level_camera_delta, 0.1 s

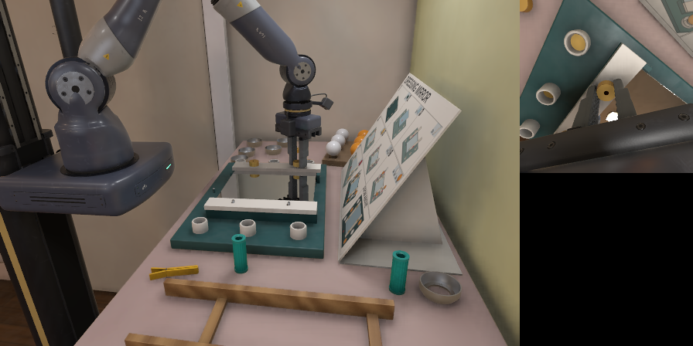R 81 309 836, 0 100 0, 67 0 -74, 23. Base. Camera 375, -2 37 93, 100 5 0

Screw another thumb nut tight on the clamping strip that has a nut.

R500500500500537500477 B500500500
